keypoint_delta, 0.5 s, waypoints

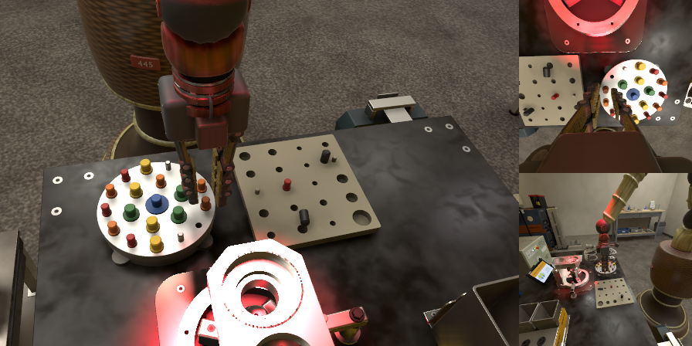R -34 472 367, 0 100 0, -96 0 -28, 24. Base. Camera 547, 6 76 65, 100 -8 0

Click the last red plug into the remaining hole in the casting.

R537493516491501523511501476 B500500500
